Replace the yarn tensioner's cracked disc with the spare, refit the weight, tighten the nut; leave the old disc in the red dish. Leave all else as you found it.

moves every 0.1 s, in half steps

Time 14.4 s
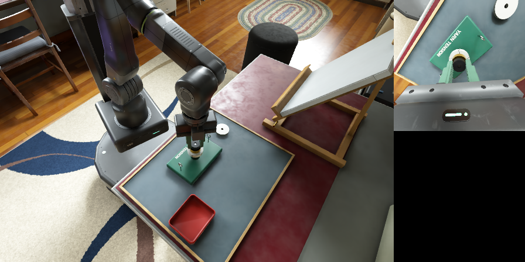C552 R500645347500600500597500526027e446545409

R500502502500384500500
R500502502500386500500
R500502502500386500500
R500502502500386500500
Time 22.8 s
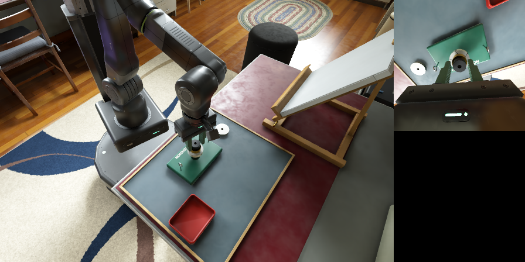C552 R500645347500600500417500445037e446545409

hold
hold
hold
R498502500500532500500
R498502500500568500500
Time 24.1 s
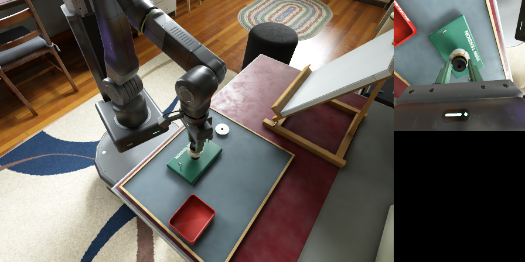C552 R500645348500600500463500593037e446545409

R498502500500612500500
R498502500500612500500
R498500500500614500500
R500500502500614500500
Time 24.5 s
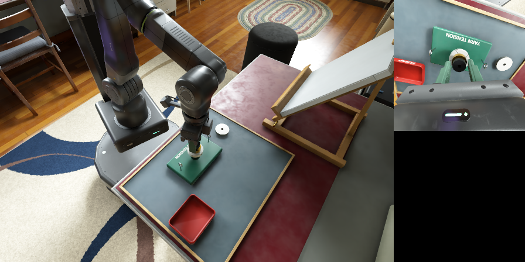C552 R500645347500600500543500590037e446545409

R500502500500614500500
R498502500500614500500
R498502500500614500500
R498502502500614500500
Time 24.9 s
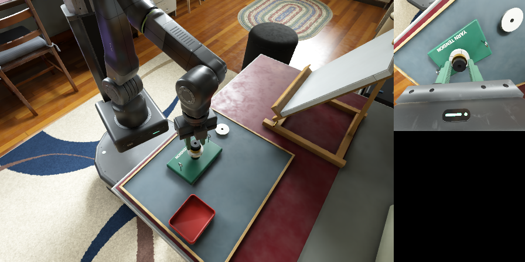C552 R500645348499600500596501529037e446545409

R500502502500614500500
R500502500500614498500
R500502500500614498500
R498502500500610500500
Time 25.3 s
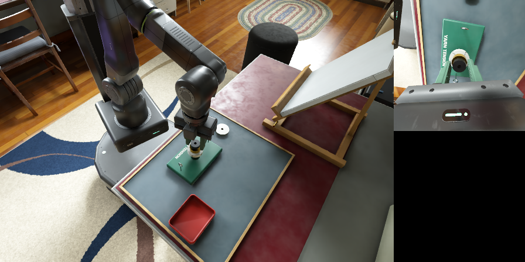C552 R500645348500600500586500448037e446545409

R498500500500590500500
R498500500500566500480
R498502502500538500500
R500502502500518500500
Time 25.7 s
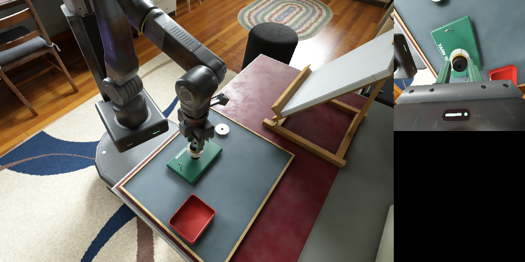C552 R500645348500600500557500418037e446545409

R500502500
hold
hold
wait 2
R498502500500466500500
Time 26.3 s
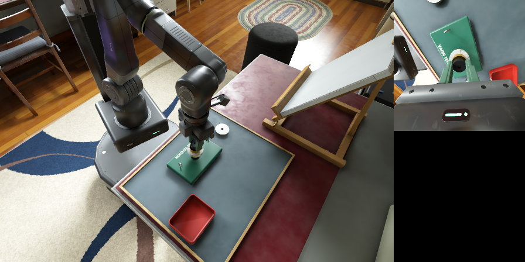C552 R500645348500600500556500417027e446545409

R498502500500432500500
R498502500500406500500
R498502500500394500500
R498502500500388500500
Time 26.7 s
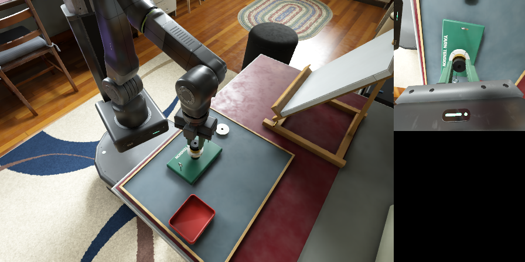C552 R500645348500600500594500465027e446545409

R498502500500386500500
R498502500500386500500
R500502500500386500500
R500502500500386500500
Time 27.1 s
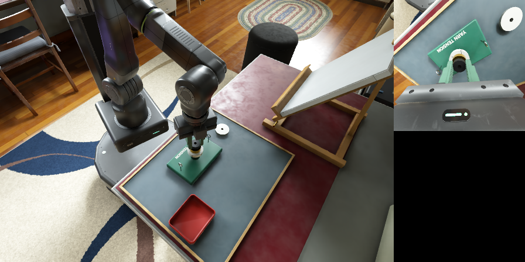C552 R499645348500600500589500546027e445545409

R500502500500386500500
R500502500500386500500
R500502500500386500500
R500502500500386500500
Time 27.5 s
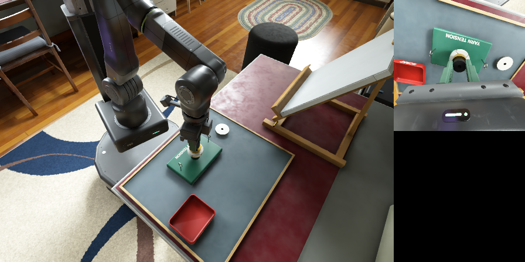C552 R499645347500600500525500597027e445545409

R500502502500386500500
R500502502500386500500
R500502502502386500500
R500502502500386500500
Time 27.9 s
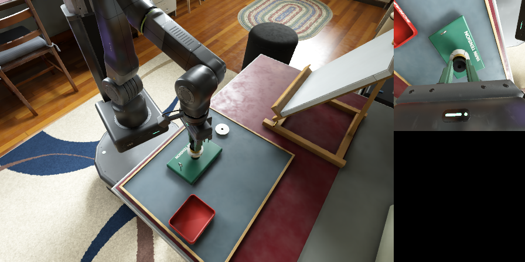C552 R499645347500600500445500584027e445545409

R500502502500386500500
R501502504500386502500
R501502504500386502500
R501502504500386500500
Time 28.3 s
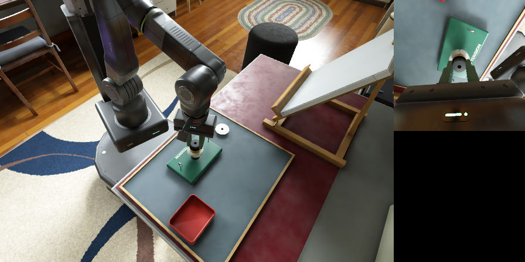C552 R500645347500600499401500515027e445545410

R499502504500390500500
R499502504500410502500
R499502504500434502510
R499502504500462502500
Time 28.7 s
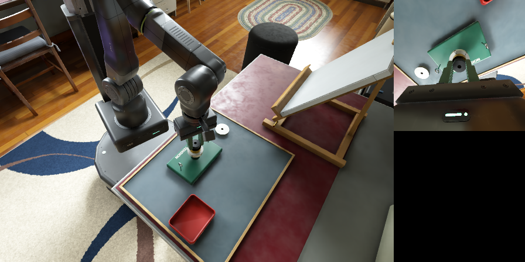C552 R500645347501600500413500451027e445545410

R499502504500482502500
hold
hold
hold
hold
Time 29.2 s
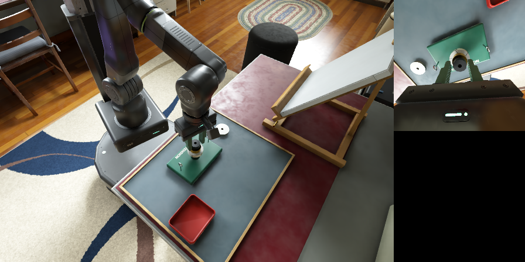C552 R500645348500600500417500445037e445545410

R498502500500540500500
R498502500500582498500
R498502500500604498500
R500500500500610500500
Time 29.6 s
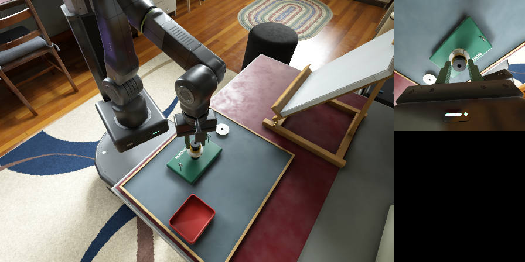C552 R500645348500600500401500489037e445545410

R500500500500612500500
R500502500500612500500
R498502500500614500500
R498502500500614500500
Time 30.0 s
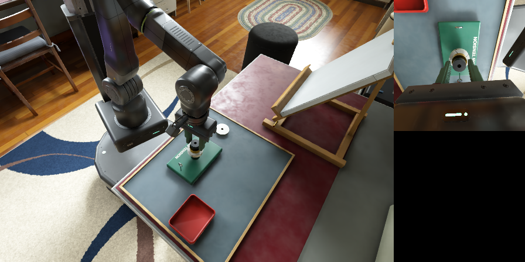C552 R500645348500600500425500566037e445545409

R498502500500614500500
R498502500500614500500
R500502500500614500500
R500500502500614500500
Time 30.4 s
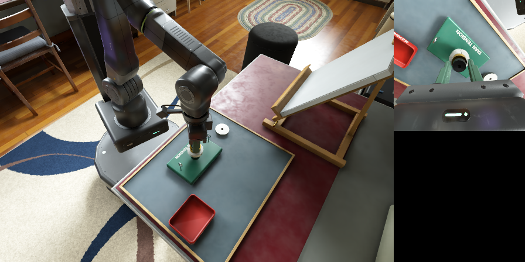C552 R499645347500600500488500599037e445545409

R500502502500614500500
R498502500500614500500
R498502500500614500500
R498500500500614498500
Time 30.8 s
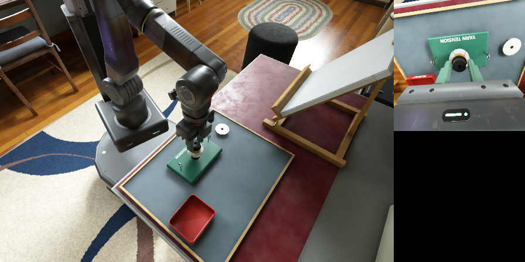C552 R500645348499600500566500575037e446545409

R500502500500612498500
R500502500500614500500
R500502502500614500500
R498502502500614500500
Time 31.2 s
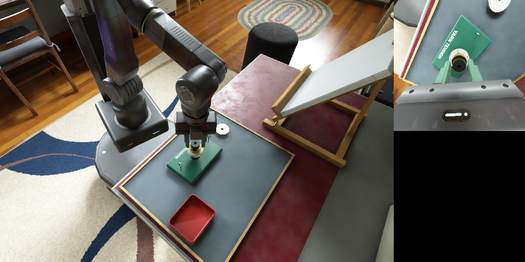C552 R500645348500600500600500491037e446545409

R498502500500614500500
R500502500500610500500
R500500500500590498500
R498500500500566498480
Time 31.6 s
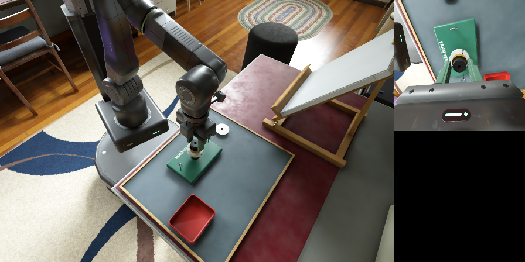C552 R500645348500600500566500425037e445545409

R498502500500538500500
R500502500500518500500
hold
hold
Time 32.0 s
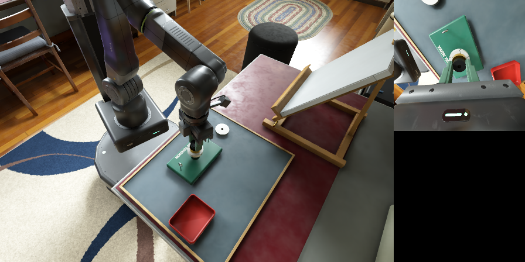C552 R500645347500600500551500414027e445545409

hold
hold
R498502502500460500500
R498502502500418500500
R498500502500396500500
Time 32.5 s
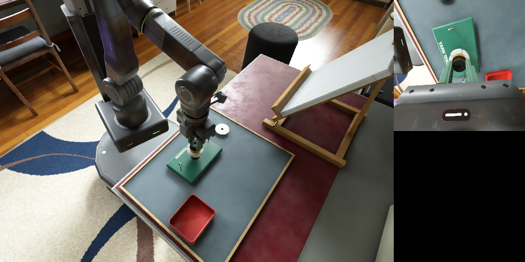C552 R500645348500600500573500432027e445545409

R498500502500390500500
R498500502500388500500
R498500500500386500500
R498500500500386500500
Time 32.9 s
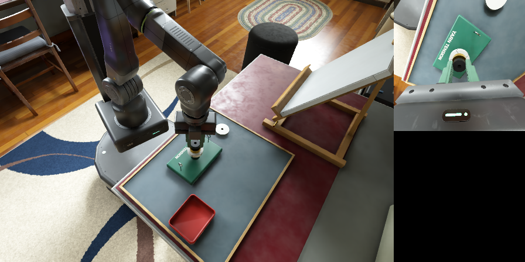C552 R500645348500600500600500506027e445545409

R498500500500386500500
R500500502500386500500
R500500502500386500500
R500500502500386500500
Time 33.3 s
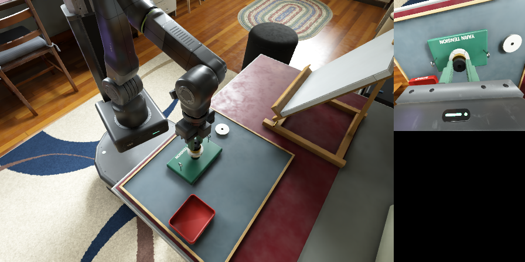C552 R500645348500600500562500578027e445545409

R500500502500386500500
R500500502500386500500
R500500502500386500500
R500500502500386500500
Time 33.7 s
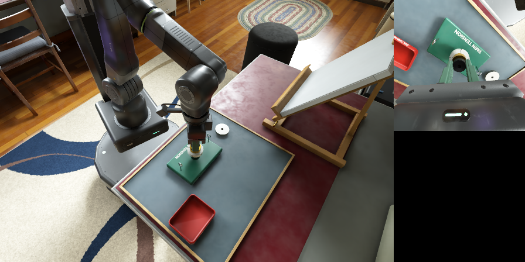C552 R500645347500600500484500599027e445545409

R500500502500386500500
R500500502500386500500
R500500502500386500500
R500500502500386500500
